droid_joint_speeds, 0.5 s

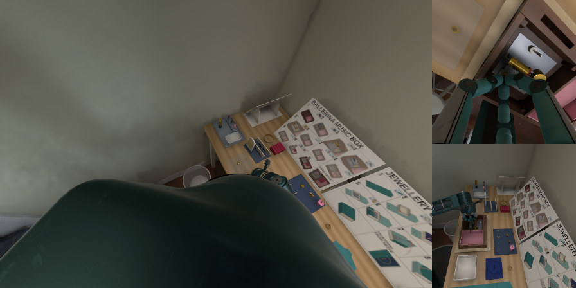R joints 31 -6 113 41 -101 102, 341 -72 832, 0 0 -100, -53 -84 0, 5, tips 0 -11 153, 9 5 152, -10 5 152. Torso joints 730. Base. Camera 88 29 1607, 43 22 -88, 45 -89 0

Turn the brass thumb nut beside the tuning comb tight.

[-0.06, -0.19, 0.14, -0.22, 0.64, 0.73, 0.97, 0.000, 0.000, 0.000, 0.000, 0.000, 0.000, 0.002, -0.001, 0.000, 0.000, 0.000, 0.000, 0.000]
